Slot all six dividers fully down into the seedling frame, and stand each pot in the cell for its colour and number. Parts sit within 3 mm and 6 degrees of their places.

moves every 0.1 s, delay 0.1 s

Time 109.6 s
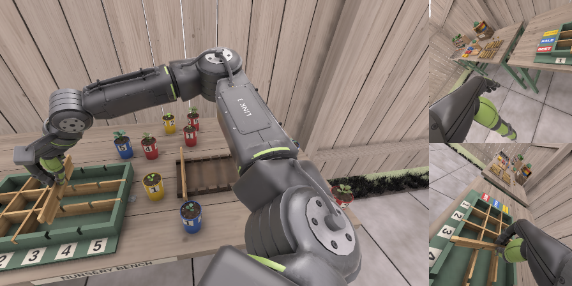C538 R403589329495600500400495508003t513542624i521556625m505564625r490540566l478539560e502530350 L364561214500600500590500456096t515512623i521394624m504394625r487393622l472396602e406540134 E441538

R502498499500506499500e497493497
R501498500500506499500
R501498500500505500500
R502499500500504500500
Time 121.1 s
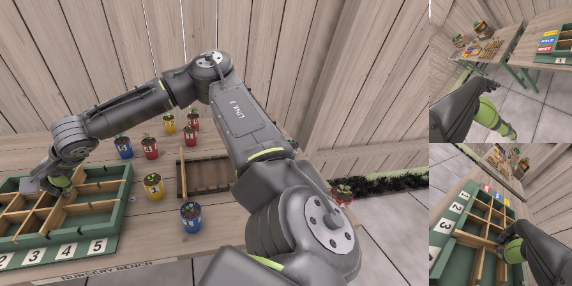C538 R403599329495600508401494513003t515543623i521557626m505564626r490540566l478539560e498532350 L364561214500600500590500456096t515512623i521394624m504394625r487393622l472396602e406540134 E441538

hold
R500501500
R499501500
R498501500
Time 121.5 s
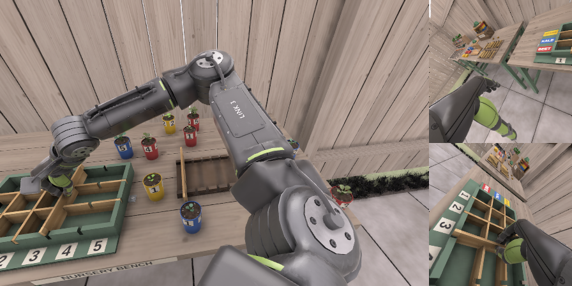C538 R403600329495600508401494513003t516543623i521558626m505564626r490540566l478539560e499532350 L364561214500600500590500456096t515512623i521394624m504394625r487393622l472396602e406540134 E441538

R500501500
hold
R502501500
R502502500
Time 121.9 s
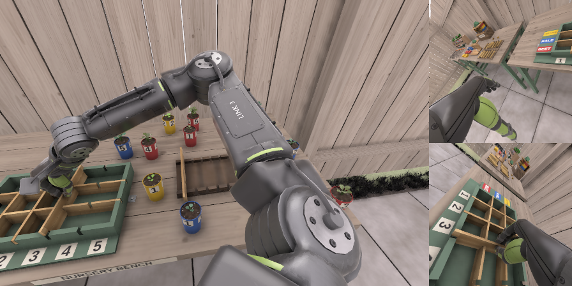C538 R403600329495600508401494513003t516543623i521557626m505564626r490540566l478539560e498532350 L364561214500600500590500456096t515512623i521394624m504394625r487393622l472396602e406540134 E441538

hold
hold
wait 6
R501498499501500500500
R501495500502500500500
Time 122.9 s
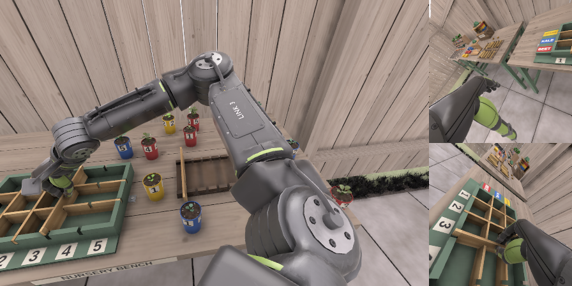C538 R403600329494600508401493513003t516543623i521558626m505564626r490540566l478539560e498532350 L364561214500600500590500456096t515512623i521394624m504394625r487393622l472396602e406540134 E441538

R501490500502500501500
R501485500
R501483500501500500500
R501483500
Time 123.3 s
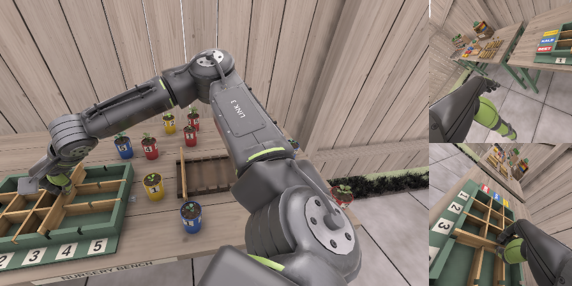C538 R403597329494599510401493513003t516543623i521558626m505564626r490540566l478539560e499531350 L364561214500600500590500456096t515512623i521394624m504394625r487393622l472396602e406540134 E441538

R501485500
R501487500
hold
R501497500
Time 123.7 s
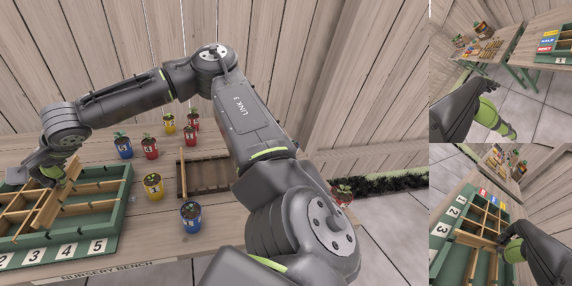C538 R403591329494599511401493513003t516543623i521558626m505564626r490540566l478539560e500528349 L364561214500600500590500456096t515512623i521394624m504394625r487393622l472396602e406540134 E441538

hold
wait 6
R502499500499500502500
R502499500498499504500
R503500501498499505500
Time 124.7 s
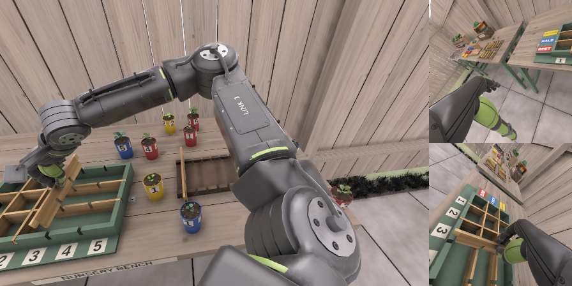C538 R403591329494599510401493513003t516543623i521558626m505564626r490540566l478539560e500528349 L364561214500600500590500456096t515512623i521394624m504394625r487393622l472396602e406540134 E441538

R503500501498499505500
R503500501498498505500e508503503
R502499501498498505500
R502499500498499505500
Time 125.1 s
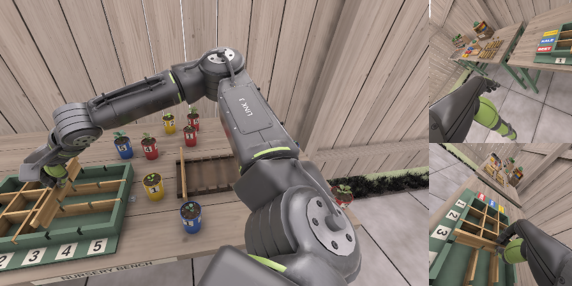C538 R403591329486599507402485511003t516543623i521558626m505564626r490540566l478539560e504530351 L364561214500600500590500456096t515512623i521394624m504394625r487393622l472396602e406540134 E441538

R503501500498499504500
R503503501498499504500
R502504500
R501505500499500501500
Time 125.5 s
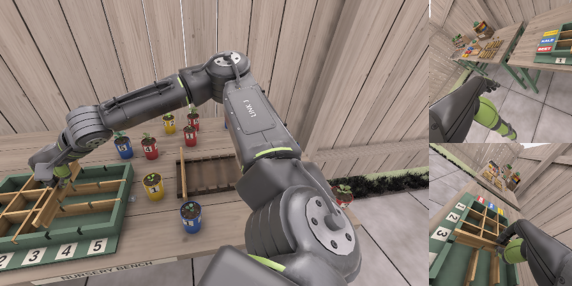C538 R404592329479598504403479510003t516543623i521558626m505564626r490540566l478539560e507533353 L364561214500600500590500456096t515512623i521394624m504394625r487393622l472396602e406540134 E441538

R500504500
R499502500
R499501500
R501500500
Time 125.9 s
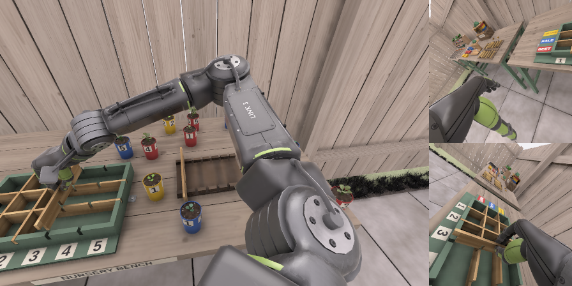C538 R403594329479598503403478510003t516543623i521558626m505564626r490540566l478539560e507534353 L364561214500600500590500456096t515512623i521394624m504394625r487393622l472396602e406540134 E441538

R503499500
R504499500
R504499500
hold
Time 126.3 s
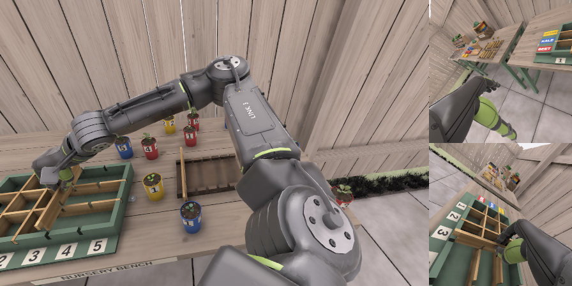C538 R404594329479598503403478510003t516543623i521558626m505564626r490540566l478539560e507535353 L364561214500600500590500456096t515512623i521394624m504394625r487393622l472396602e406540134 E441538

R500500500
R499501500
R500501500
R501500500
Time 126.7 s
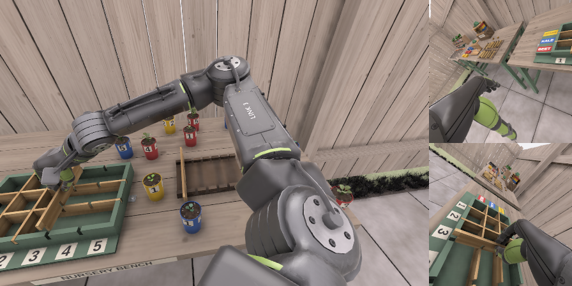C538 R404594329479598503403478510003t516543623i521558626m505564626r490540566l478539560e507535353 L364561214500600500590500456096t515512623i521394624m504394625r487393622l472396602e406540134 E441538

hold
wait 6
R501500500
R501502500
R501504500
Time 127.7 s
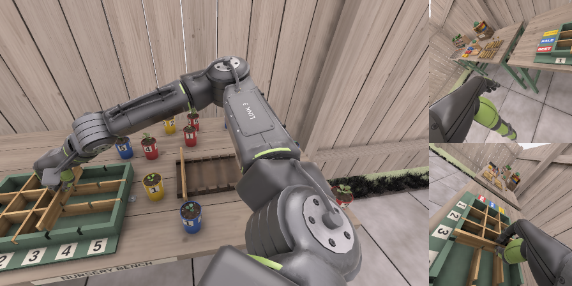C538 R404595329479598503403479510003t516543623i521558626m505564626r490540566l478539560e507535353 L364561214500600500590500456096t515512623i521394624m504394625r487393622l472396602e406540134 E441538

R501504500
R501504500
R501505500
R501504500
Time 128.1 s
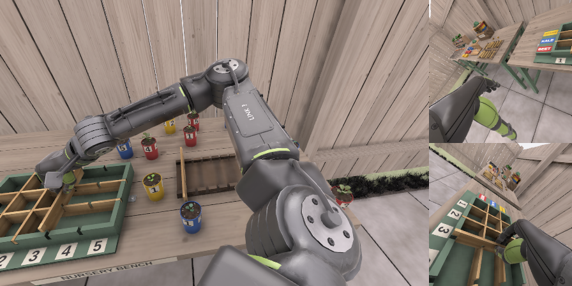C538 R404597329479598503403478510003t516543623i521558626m505564626r490540566l478539560e507536353 L364561214500600500590500456096t515512623i521394624m504394625r487393622l472396602e406540134 E441538

R501503500
R499502500
hold
hold
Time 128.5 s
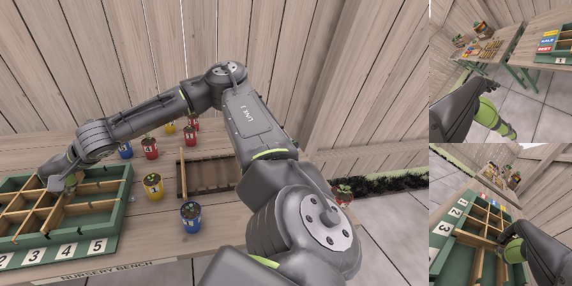C538 R404599329479598503403479510003t516543623i521558626m505564626r490540566l478539560e506538353 L364561214500600500590500456096t515512623i521394624m504394625r487393622l472396602e406540134 E441538

R502499500
R504499500
R505499500
R502499500
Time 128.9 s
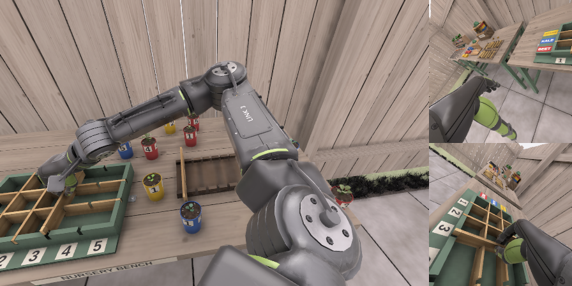C538 R404599329479598503403479510003t516543623i521558626m505564626r490540566l478539560e506538354 L364561214500600500590500456096t515512623i521394624m504394625r487393622l472396602e406540134 E441538

hold
R500499498500499500500
R500499497
R500499499
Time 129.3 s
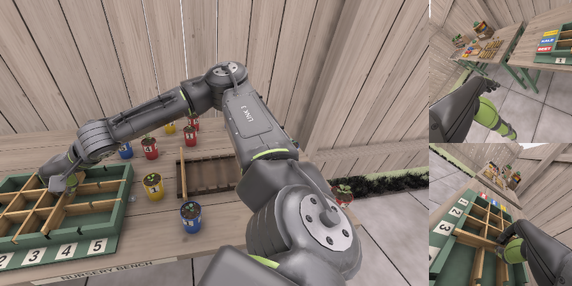C538 R404599329479598503403478510003t516543623i521558626m505564626r490540566l478539560e507538354 L364561214500600500590500456096t515512623i521394624m504394625r487393622l472396602e406540134 E441538

R501500501
R501500503
R500499504
R500499501
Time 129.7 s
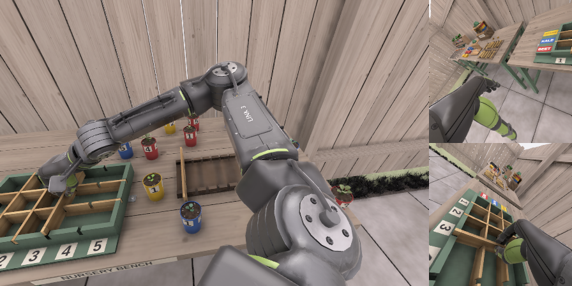C538 R404599329479598503403479509003t516543623i521558626m505564626r490540566l478539560e506538354 L364561214500600500590500456096t515512623i521394624m504394625r487393622l472396602e406540134 E441538

R501499499
R502500499
R501501499
R500501499
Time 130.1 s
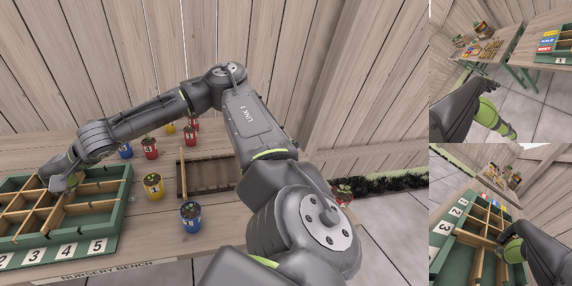C538 R404599329479598503403479509003t516543623i521558626m505564626r490540566l478539560e506538354 L364561214500600500590500456096t515512623i521394624m504394625r487393622l472396602e406540134 E441538

R499499499
hold
R502499500
R504499500
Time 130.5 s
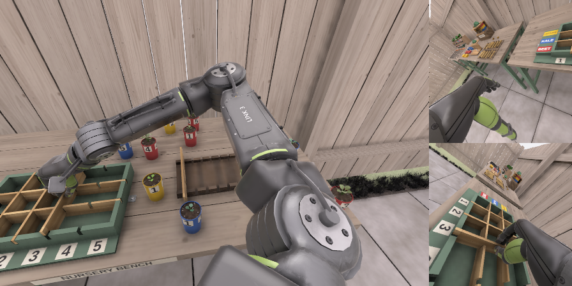C538 R403600329479598503403479509003t516543623i521558626m505564626r490540566l478539560e506538353 L364561214500600500590500456096t515512623i521394624m504394625r487393622l472396602e406540134 E441538

R504500501e502499500
Re500497499
R500500499
R500501499
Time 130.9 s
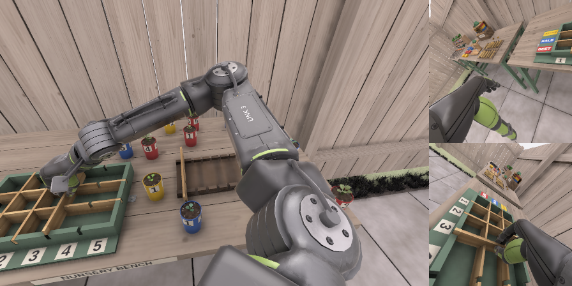C538 R404600329479598503403478509003t516543623i521558626m505564626r490540566l478539560e507538354 L364561214500600500590500456096t515512623i521394624m504394625r487393622l472396602e406540134 E441538

R500501500
hold
R501500500
hold
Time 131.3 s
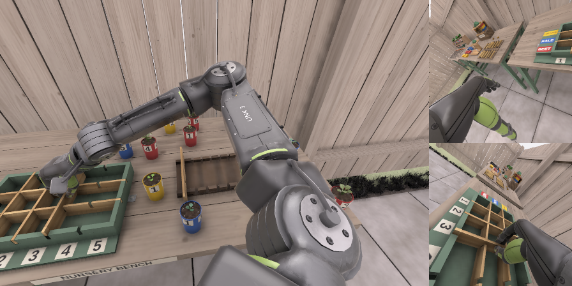C538 R404601329479598503403479509003t516543623i521558626m505564626r490540566l478539560e506538353 L364560214500600500590500456096t515512623i521394624m504394625r487393622l472396602e406540134 E441538

R501499500
R501499500
R501502500
R501505500
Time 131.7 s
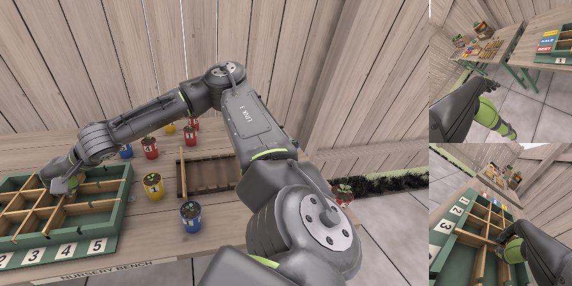C538 R404601329479598503403479509003t516543623i521558626m505564626r490540566l478539560e506538353 L364560214500600500590500456096t515512623i521394624m504394625r487393622l472396602e406540134 E441538

R501506500
R501505500
R501503500
hold
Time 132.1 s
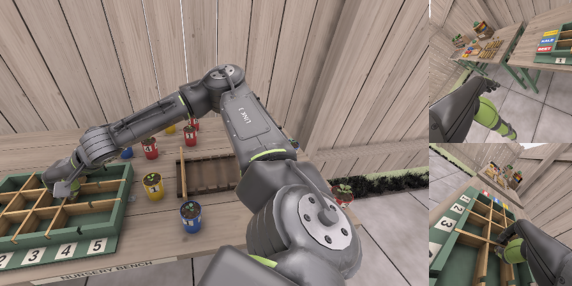C538 R404603329479598503403478509003t516543623i521558626m505564626r490540566l478539560e506539354 L364560214500600500590500456096t515512623i521394624m504394625r487393622l472396602e406540134 E441538

hold
Rt503508497i499493498
Rt501503499i500498499
Rt500499500i500501500m500501500
Rt500497500i500503500m500504500
Rt500496500i499503500m500504500
Rm500502500
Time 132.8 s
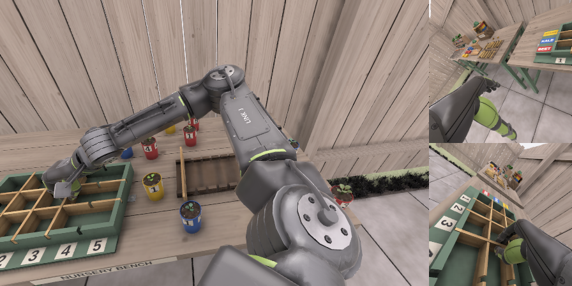C538 R404604329479598503403478509005t516542623i521560626m505565626r490540566l478539560e505540354 L364560214500600500590500456096t515512623i521394624m504394625r487393622l472396602e406540134 E441538

Rt500495501i500502500m500497500
Rt500494501i502501500
Rt500494501i503501500m501496499
Ri502500500
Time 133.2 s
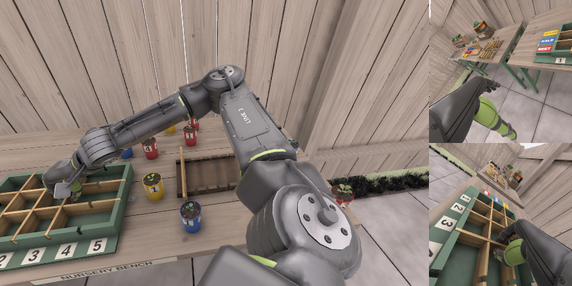C538 R404604329479598503403479509013t516536624i521563626m505565626r490540566l478539560e506540354 L364560214500600500590500456096t515512623i521394624m504394625r487393622l472396602e406540134 E441538

hold
hold
hold
hold
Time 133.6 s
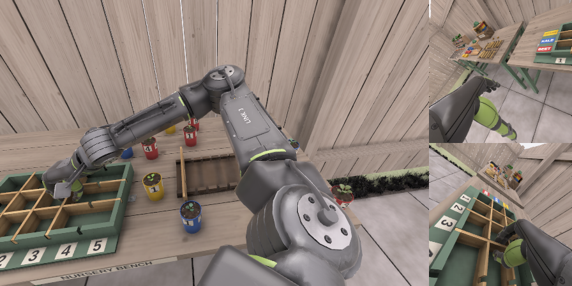C538 R404604329479598503403479509016t516532624i523563626m506563625r490540566l478539560e506540354 L364560214500600500590500456096t515512623i521394624m504394625r487393622l472396602e406540134 E441538

R501491500i501499500m500499500
R502482500
R503471501m500499500
R507464502500499500500e512480498
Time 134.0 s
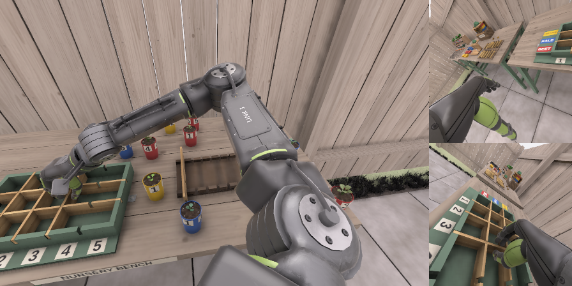C538 R404600329479598503403479510015t516532624i524562626m506562625r490540566l478539560e506538354 L364560214500600500590500456096t515512623i521394624m504394625r487393622l472396602e406540134 E441538

R521467507500497498500e525481500
R536476512500495496500
R545487516499495495500
R549495518499495495500
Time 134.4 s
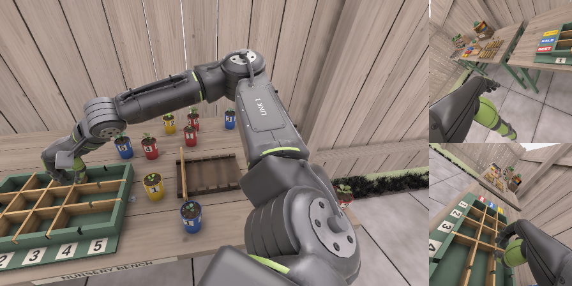C538 R412588332481598502402481506015t516532624i524562626m506562625r490540566l478539560e517532354 L364561214500600500590500456096t515512623i521394624m504394625r487393622l472396602e406540134 E441538

R550500518500495495500
R549500517500494495500
R549499517500494495500
R549500518500495495500
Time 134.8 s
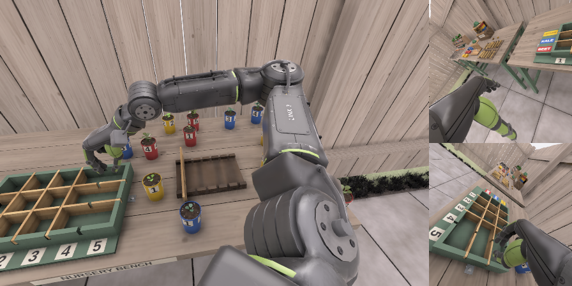C538 R431587338487599500401487499015t516532624i524562626m506562625r490540566l478539560e537538354 L364561214500600500590500456096t515512623i521394624m504394625r487393622l472396602e406540134 E441538

R550500518501495495500
R550500518501494495500
R549500518500494495500
R548501518500495495500
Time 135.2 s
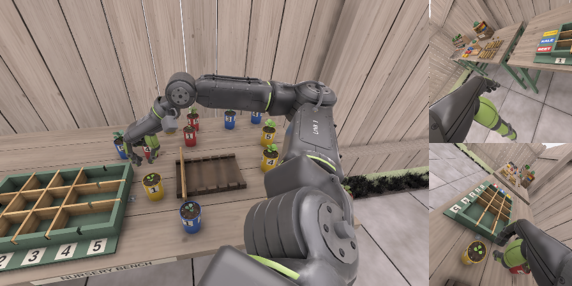C538 R455587347494600500401494490015t516532624i524562626m506562625r490540566l478539560e556549350 L364561214500600500590500456096t515512623i521394624m504394625r487393622l472396602e406540134 E441538

R542507516501497496500
R534514513501498497500e520521486
R521517508e513517490
R509515504e505510495
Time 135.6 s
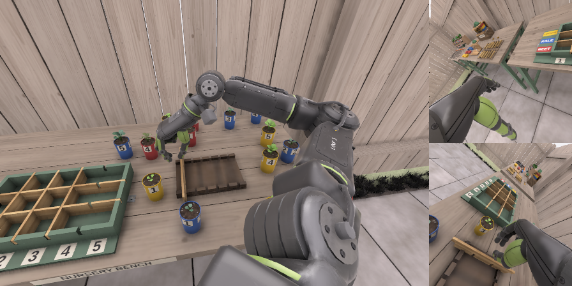C538 R471589353499600500401499484015t516532624i524562626m506562625r490540566l478539560e567559343 L364561214500600500590500456096t515512623i521394624m504394625r487393622l472396602e405540134 E441538

R502509501
hold
hold
hold
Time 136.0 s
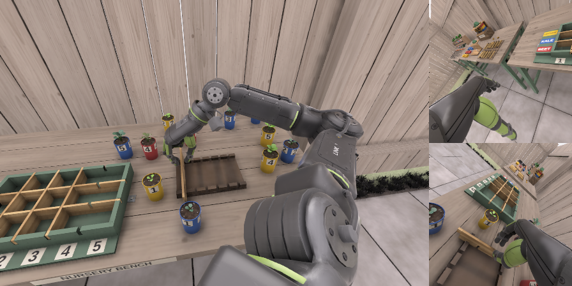C538 R475594354500600500401500484015t516532624i524562626m506562625r490540566l478539560e569562342 L364561214500600500590500456096t515512623i521394624m504394625r487393622l472396602e405540134 E441538

hold
hold
R499499500
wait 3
R500499499
hold
hold
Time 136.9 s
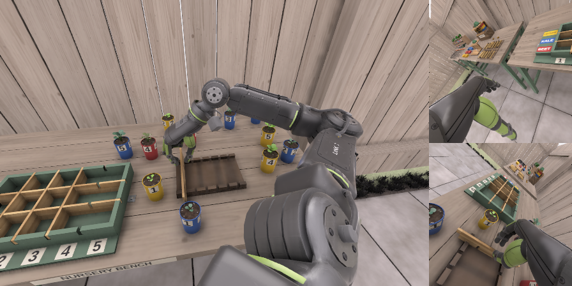C538 R475594354500600500401500484015t516532624i524562626m506562625r490540566l478539560e569561342 L364561214500600500590500456096t515512623i521394624m504394625r487393622l472396602e405540134 E441538

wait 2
R500507500
R500514500
R500515500500499499500
R500512500
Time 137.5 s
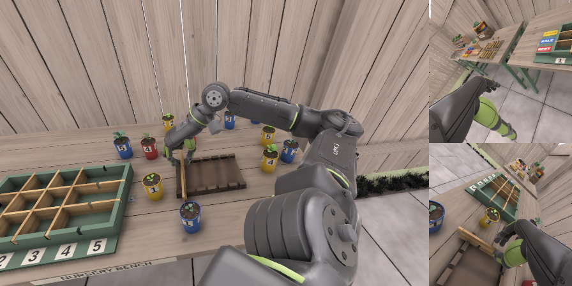C538 R475597354500600500401500484015t516532624i524562626m506562625r490540566l478539560e569562342 L364561214500600500590500456096t515512623i521394624m504394625r487393622l472396602e405540134 E441538

R500509500500500500500
R501507500
R502505501
R502503501
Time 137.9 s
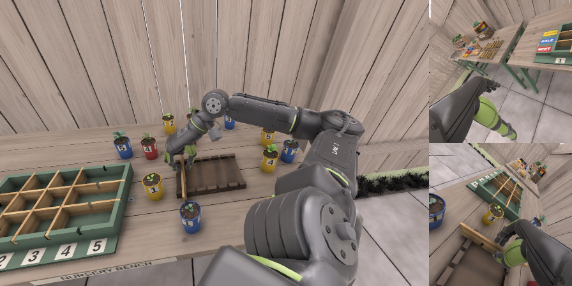C538 R475602354501600500401501483015t516532624i524562626m506562625r490540566l478539560e570562341 L364561214500600500590500456096t515512623i521394624m504394625r487393622l472396602e405540134 E441538

hold
hold
hold
Rt500509500i497494499m498495500
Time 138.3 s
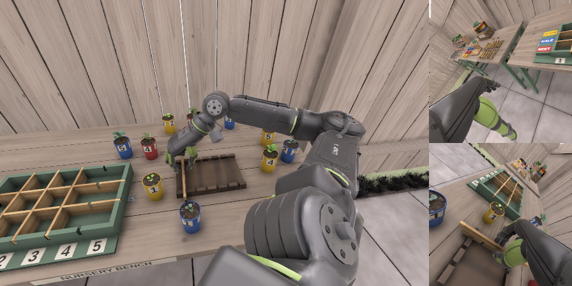C538 R476603354500600500401500483015t516532624i524562626m506562625r490540566l478539560e570562341 L364561214500600500590500456096t515512623i521394624m504394625r487393622l472396602e405540134 E441538

hold
R500500500t501509499i498494499m498494499
Rt501506499i499493498m499494498
Rt501509497i499492497m500493497
